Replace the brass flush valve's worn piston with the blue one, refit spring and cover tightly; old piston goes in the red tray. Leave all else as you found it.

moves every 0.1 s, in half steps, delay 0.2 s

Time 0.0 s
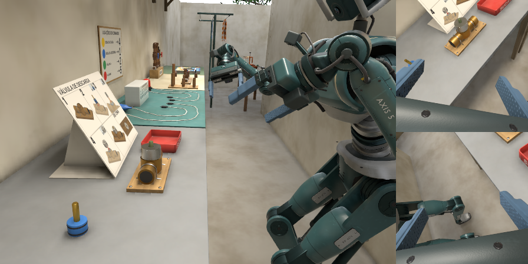C518 R530551527500565424410532528110e588552600 L530537403436560548577543548110e611562361

hold
B501502500
B505508501
B510517501
B515524502
B518529502
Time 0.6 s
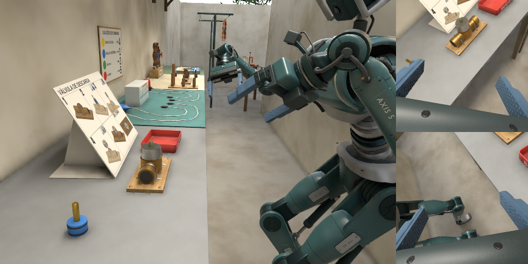C518 R529551525500565424410532528110e587552598 L529537401436560548576543548110e610562360

B520531502
B520531502
B518529502
B514524502
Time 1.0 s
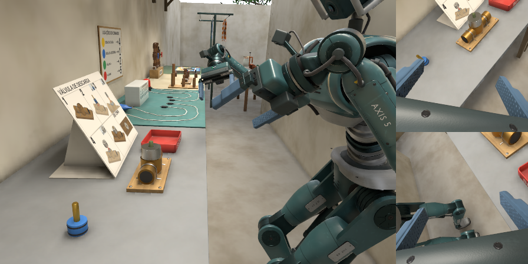C518 R519551513500565424410532528110e578552588 L520537389436560547576543549110e602562350

B510517502
B505508501
hold
hold
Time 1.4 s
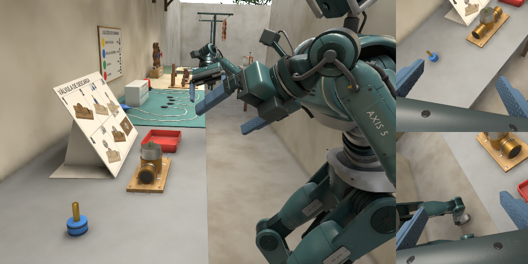C518 R511551504501565424409533527110e569552578 L513538379436560547576543549110e595562340

hold
hold
R498500500500502498460 L498500502500502500466
R494500501501514488460 L494496517498516504500
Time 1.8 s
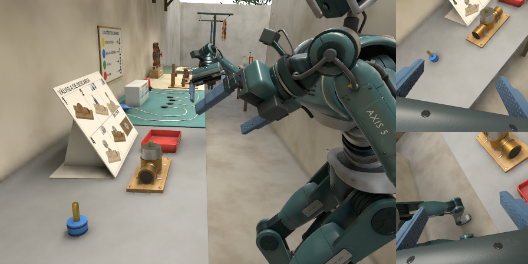C518 R512551504501565424409532527110e569552578 L513537380436560547576543549110e595562340

R484498502505530478460 L486490535495536509500
R465498504514552467460 L477486554490560517500
R449500508523570462460 L473484569485578526500
R430504514536580472460 L473484573485586538500
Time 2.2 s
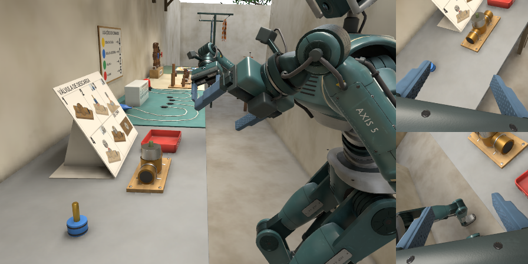C518 R508551505495569428423543547079e567550578 L511536387445559560583550527082e590558337

R421506519546582487466 L475484572488588545500
R427506521548570502500 L479488560492580547500
R437508520545556514500 L482492548494568546500
R445512521540546519500 L484494544499560544500
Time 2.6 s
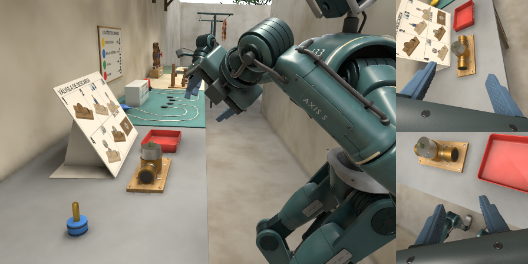C518 R493552508471588462467529590043e557540574 L505533401472553580564573474076e578545333

R456516517530534518500 L485496540501558544500e440498517
R464520512522524515500 L485498540500558546500e423532537
R471524509515516510500 L482500544502562551500
R477526505507508505500 L482504548503570559500
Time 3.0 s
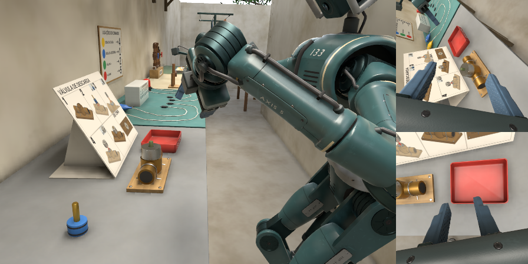C518 R484555511455589490489506599036e552537570 L502532409490548587527586456076e570541334

R486524502 L482508552506576567500
L480512552508578569500
L480516550507580571500e419494571
L480520548507580571500e433466550
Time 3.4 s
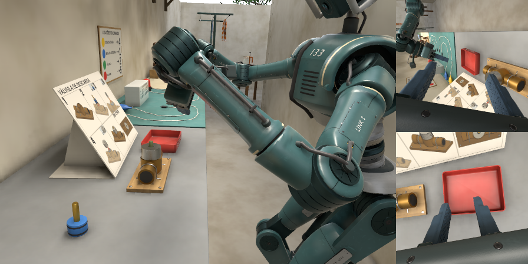C518 R479560512452588497495500600036e551539568 L498533420518547586456582464076e545552352

L479524544507578571500e443446535
L477528541508578569500e450436532
L475532541506578569500e451432536
L473538543502580569500e456436543
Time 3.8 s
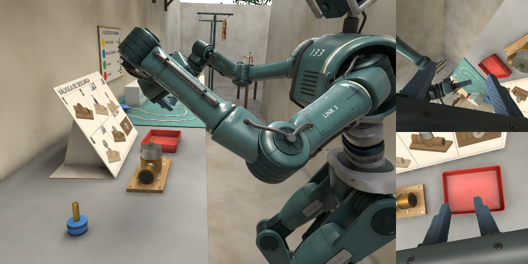C518 R479560512452588497495500600036e551539568 L494538429537556575415553502076e535545360

L471542541498582568500e457438551
L469544541494582566500e465446554
L465548540490582567500e467446556
L459550541482582566500e472462563
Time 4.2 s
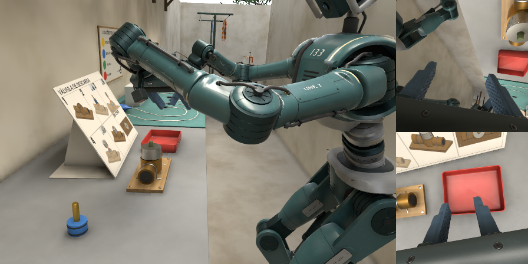C518 R479560512452588497495500600036e551539568 L488546438542576550417509555076e525531370

L455552539476578564500e476476564
L455554539473572557500e483486558
L455552535472562549500e488488551
L458552527477544538500
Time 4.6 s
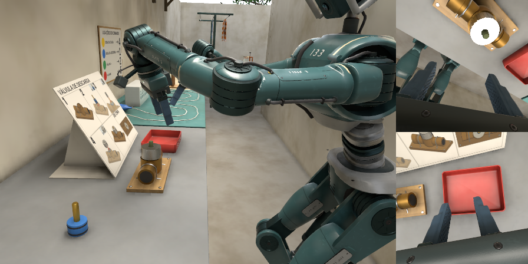C518 R479560512452588497495500600036e551539568 L479557446522596518463491593076e518523383

L466546516487526525500
L477538507495512511500
L486524502
L494512501
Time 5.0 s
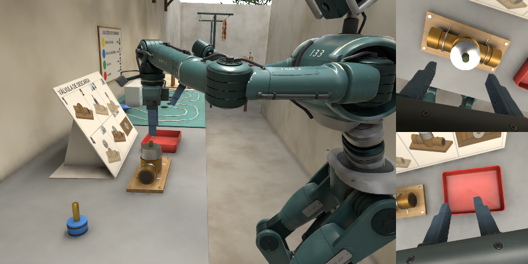C518 R479560512452588497495500600036e551539568 L471567451501600500493500600076e516522392

hold
hold
hold
L500510502
L498520502
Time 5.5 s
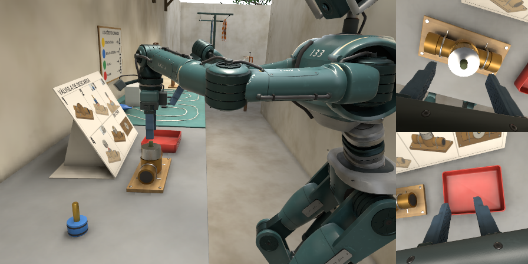C518 R479560512452588497495500600036e551539568 L470569451500600500493500600076e516524393

L498534504
L498540504
L498542502
L498540500
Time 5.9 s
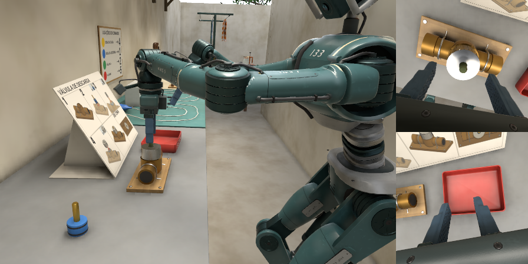C518 R479560512452588497495500600036e551539568 L469573452500600500493500600076e516526393

L500534500
L500528500
L500520500
L500514500
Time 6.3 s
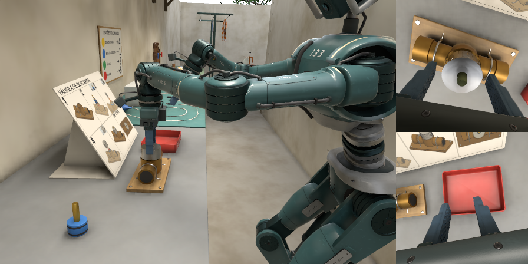C518 R479560512452588497495500600036e551539568 L469582452500600500493500600076e517530394

hold
hold
hold
L500500500500500502460
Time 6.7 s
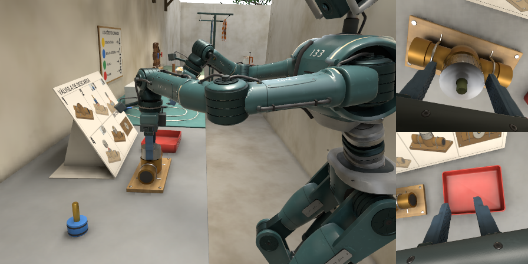C518 R479560512452588497495500600036e551539568 L469585452500600500493500600076e517531394

L500500500500500502460
L500500500500500500460
L500500500500500500460
L500500500500500500490
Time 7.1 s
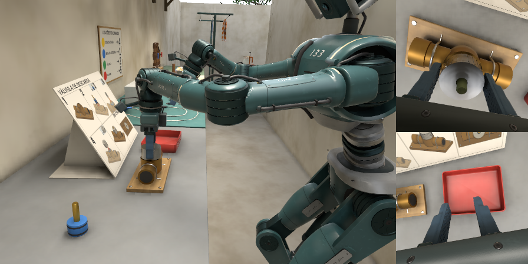C518 R479560512452588497495500600036e551539568 L469585452499600500493500600059e517531393

L500500500500500500490
L500500500500478500490
L500500500500436500500
L500500500500404500500e500500504
L500500500500392500500
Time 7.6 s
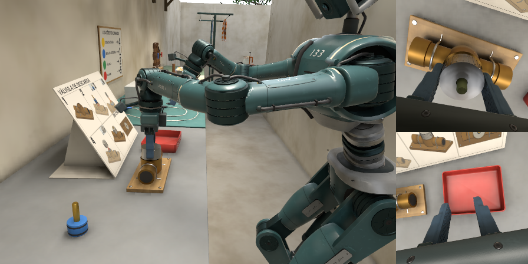C518 R479560512452588497495500600036e551539568 L469585452499600500488500599057e517532394

L500500500500392500500
L500500500500394502500
L500500502500394502500e500502502
L500500502500394502500
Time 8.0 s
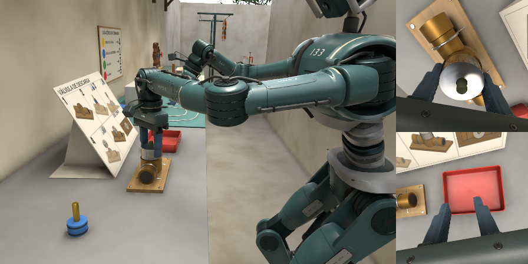C518 R479560512452588497495500600036e551538568 L469585452500600500418500558057e517533394

L500500502500396502500
L500500502500394502500
L500500502500394504500
L500500502500394504500e502504496
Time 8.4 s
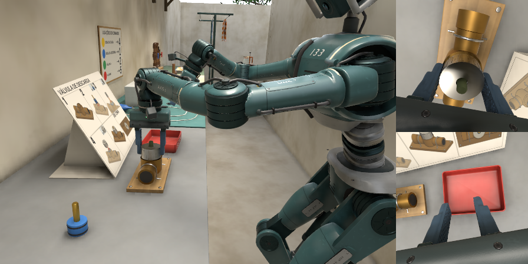C518 R479560512452588497495500600036e551539568 L469585452501600500400501493057e517534395

L498500502500394504500
L498500502500394504500
L498500502500394504500
L498500500498396504500
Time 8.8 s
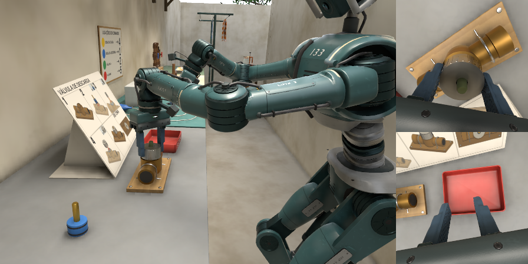C518 R479560512452588497495500600036e551538568 L469585452501600500434501425057e517535395

L498500500498394502500e502506502
L498500500498394502500
L498500500498394502500
L498500500498394502500
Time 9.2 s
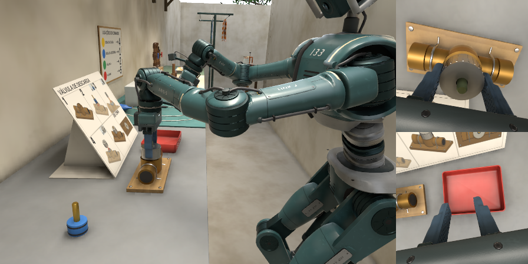C518 R480560512452588497495500600036e551538568 L469585452501600501505501400057e518537395

L498500500498392502500e501506504
L500500500498394502500
L500500500498394502500
L500500500500394502500
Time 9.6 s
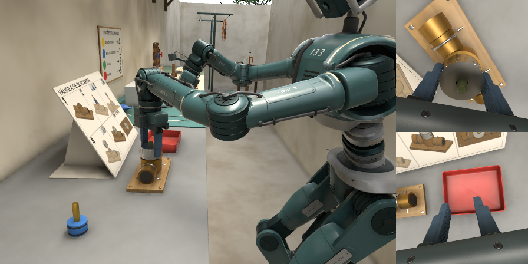C518 R479560512452588497495500600036e551538568 L469585452500600501580500441057e518540396

L500500500500394502500e502508502
R500500500 L500500500500394502500
L500500500500416502500
L500500500500460502500
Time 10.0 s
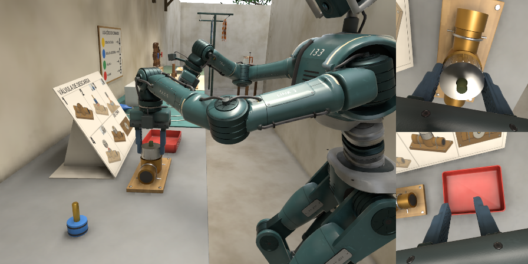C518 R479560512452588497495500600036e551539568 L469584452500600500599500514057e519542397

hold
hold
L500500500500508502511
L500500500500522502500
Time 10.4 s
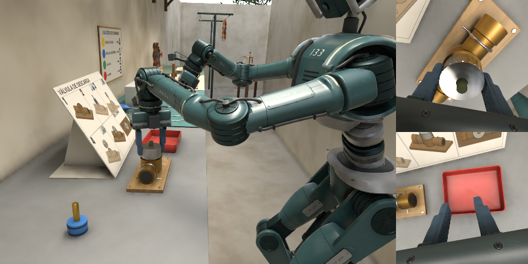C518 R479560512452588497495500600036e551539568 L469584452501600500591499541057e519543397

L500500500500556502500
L500500500500592500500
L500500500500610500500e495482493
L498500500500614500500
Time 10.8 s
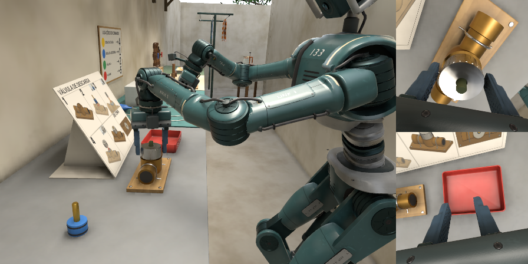C518 R479560512452588497495500600036e551539568 L469584452500600500599500513068e519542397

L498500498500614500500
L500500498498614498500
L500498500498614498500
L500500502500614498500
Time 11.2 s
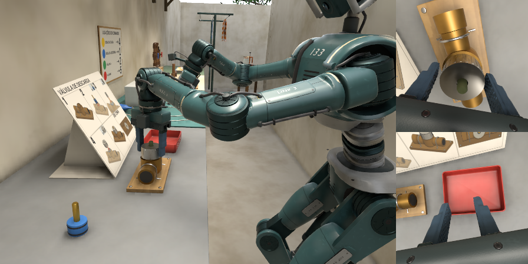C518 R479560512452588497495500600036e551538568 L469585452500600500576500435068e518539396

L500502500500612498500e497484496
L500500498500612500500
L500498500500614500500
L500500500500616498500
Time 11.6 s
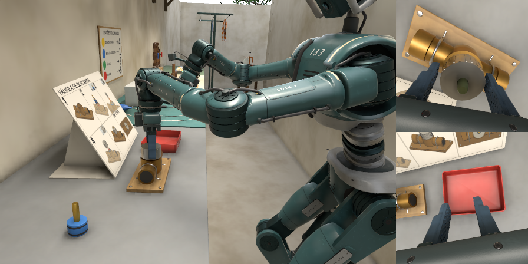C518 R479560512452588497495500600036e551539568 L469585452500600500503500400068e518536395

L500500500500614498500
L500500500500614500500
L500500500500614500500e496484498
L500500500498614500500
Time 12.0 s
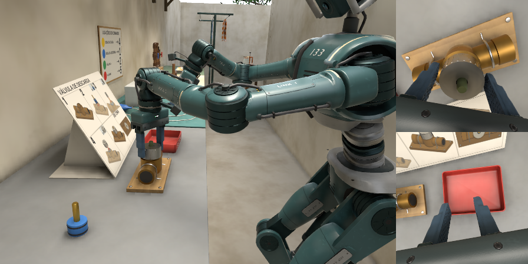C518 R479560512452588497495500600036e551538568 L469585452500600500428500430068e517535394

L500500500498612500500
L500500500500614498500
L498498500500614498500
L498500500500614500500
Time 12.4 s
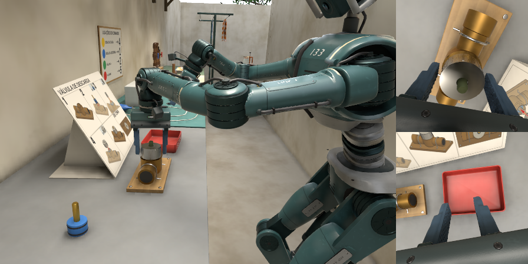C518 R479560512452588497495500600036e551538568 L469585452500600500400500497068e517533394

L500500500500614500500
L500500500498614500500e498490500
L500500500498614500500
L500500500500606498500
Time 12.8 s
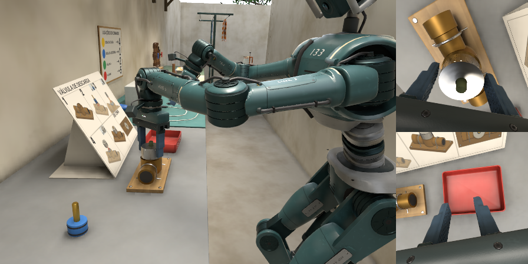C518 R479560512452588497495500600036e551538568 L469585452500600500431500572068e517532394

L500500500500568498500
hold
hold
hold
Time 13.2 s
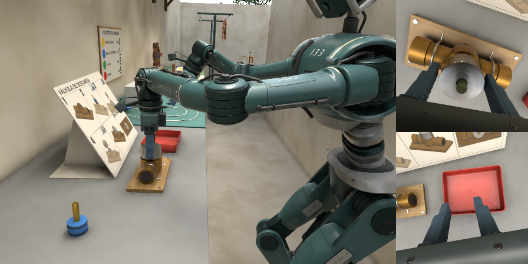C518 R479560512452588497495500600036e551538568 L469585452500600500494500600068e517531394

L500500500500500500460
L500500500500500500460
L500500500500500500460
L500500500500500500460
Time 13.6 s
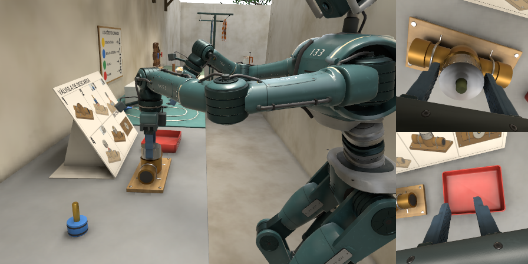C518 R479560512452588497495500600036e551538568 L469585452500600500495500600062e517531394

L500500500500500500490
L500500500500500500490
L500500500500476500490
L500500500500434502500e500498498
L500500500500406502500
